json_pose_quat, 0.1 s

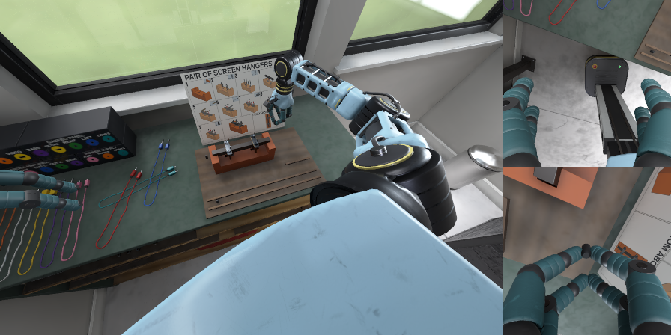R 484 -459 129, 1 0 -100, 100 7 1, 5, tips 18 -11 130, 19 9 131, -19 6 130, -19 -5 130. L 360 198 379, 0 0 -100, 0 -100 0, 112, tips 19 66 131, 19 -66 131, -19 -66 131, -19 66 131. Base. Head -36 58. Camera 108 -41 630, 42 -31 -85, -59 -81 0
{"right": {"position": [0.484, -0.459, 0.129], "rotation": [0.005, 0.680, 0.733, 0.002], "gripper": 0.005, "thumb": [0.018, -0.011, 0.130], "index": [0.019, 0.009, 0.131], "middle": [-0.019, 0.006, 0.130], "ring": [-0.019, -0.005, 0.130]}, "left": {"position": [0.360, 0.198, 0.379], "rotation": [0.000, -1.000, 0.000, 0.001], "gripper": 0.112, "thumb": [0.019, 0.066, 0.131], "index": [0.019, -0.066, 0.131], "middle": [-0.019, -0.066, 0.131], "ring": [-0.019, 0.066, 0.131]}, "base": [0.000, 0.000, 0.000], "head": [-0.632, 1.019]}

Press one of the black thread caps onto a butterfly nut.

{"right": {"position": [0.487, -0.405, 0.171], "rotation": [0.000, 0.597, 0.803, 0.002], "gripper": 0.000, "thumb": [0.018, 0.000, 0.125], "index": [0.019, -0.009, 0.121], "middle": [-0.019, -0.011, 0.120], "ring": [-0.019, 0.012, 0.121]}, "left": {"position": [0.361, 0.198, 0.379]}}
